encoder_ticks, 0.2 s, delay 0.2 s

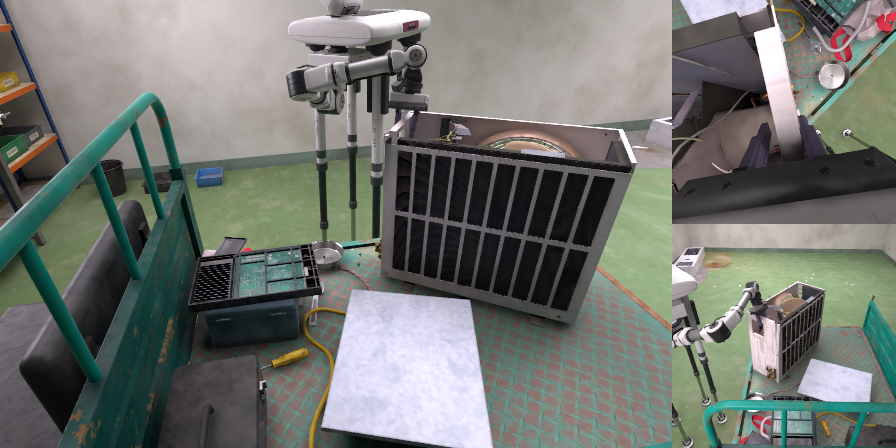R joints -16 110 -75 99 -84 106 106, 471 455 481, 29 5 -95, 18 -98 1, 38. Torso joints 659. Camera 1556 983 891, -69 -51 -52, -58 82 -4
1867,3305,1197,3175,1093,3259,3248,38,659

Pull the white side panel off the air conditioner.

1863,3306,1194,3174,1090,3258,3251,0,659
